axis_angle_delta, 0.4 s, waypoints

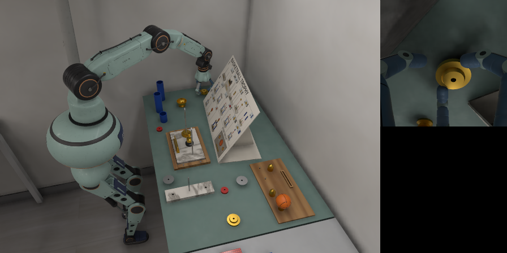R 563 329 14, -1 6 -100, 31 -95 -6, 52, tips 0 -33 139, 30 15 136, -30 15 136. Base. Camera 213 -1072 1010, 14 74 -66, 97 -22 -4

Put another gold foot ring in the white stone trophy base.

position: -1.1 -4.4 10.9; rotation: -0.02 -0.05 1.00 20.5; gripper: 3.6; thumb: 0.0 0.0 0.0; index: -0.5 -0.1 -0.1; middle: 0.5 -0.1 -0.1
base: 0.0 0.0 0.0
